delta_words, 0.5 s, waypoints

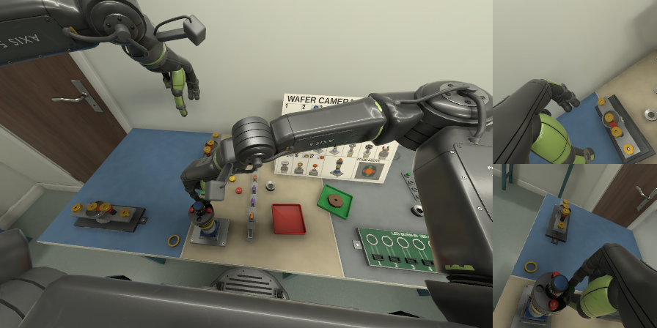R -111 373 193, -10 98 -16, -94 -4 34, 0, tips 15 37 124, 16 58 125, 7 45 63, -10 42 56, -22 41 51. L -151 231 400, 0 100 0, -11 0 -99, 63, tips 15 -7 125, 24 -85 126, 6 -86 126, -10 -41 66, -22 -39 60. Base. Head 6 50. Camera 544, 0 77 64, 100 0 0

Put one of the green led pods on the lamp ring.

R left 1 down 1 near 2 tipaway 3 tipright 1 open 1t502511496i502489496r500500500l500500500 L right 0 tipaway 0 open 1t500501500i500500500m500500500r500500500l500500500 B500500500
